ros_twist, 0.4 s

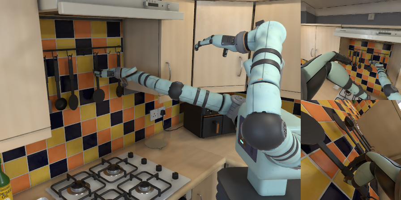R 745 -510 1479, 72 -69 9, 69 72 0, 16, tips 9 26 103, 18 54 105, 3 55 104. L 260 66 1641, 15 -86 -49, -96 0 -29, 81, tips 13 10 103, 18 -89 104, 3 -89 105. Camera 505 944 1707, -4 -96 -26, -100 4 0

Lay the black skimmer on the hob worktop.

right_twist: {linear: {x: -0.051, y: 0.054, z: 0.025}, angular: {x: 0.45, y: 0.45, z: 0.00}}
right_gripper: {position: 0.001}
right_thumb: {thumb_x: 0.000, thumb_y: 0.000, thumb_z: 0.000}
right_index: {index_x: 0.001, index_y: -0.005, index_z: -0.002}
right_middle: {middle_x: 0.000, middle_y: 0.000, middle_z: 0.000}
left_twist: {linear: {x: 0.001, y: 0.002, z: 0.000}, angular: {x: 0.00, y: 0.00, z: 0.00}}
left_gripper: {position: 0.081}
left_thumb: {thumb_x: 0.000, thumb_y: 0.000, thumb_z: 0.000}
left_index: {index_x: 0.000, index_y: 0.000, index_z: 0.000}
left_middle: {middle_x: 0.000, middle_y: 0.000, middle_z: 0.000}
